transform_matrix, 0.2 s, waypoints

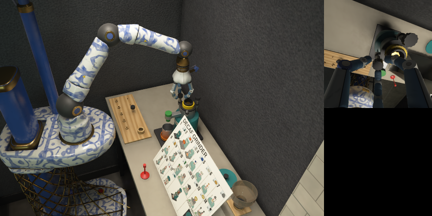R 558 156 1053, 0 -1 -100, 7 -100 1, 36, tips 0 -26 147, 23 13 147, -23 13 147. Base. Camera 376 -935 1957, 6 74 -67, 100 -6 2
matrix: 0.997 0.073 0.003 0.558 0.073 -0.997 -0.014 0.156 0.002 0.014 -1.000 1.053; gripper: 0.036; thumb: 0.000 -0.026 0.147; index: 0.023 0.013 0.147; middle: -0.023 0.013 0.147
base: 0.000 0.000 0.000

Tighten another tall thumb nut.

matrix: 0.856 0.517 0.006 0.558 0.517 -0.856 -0.013 0.156 -0.001 0.014 -1.000 1.053; thumb: 0.000 -0.025 0.147; index: 0.023 0.014 0.147; middle: -0.022 0.013 0.147
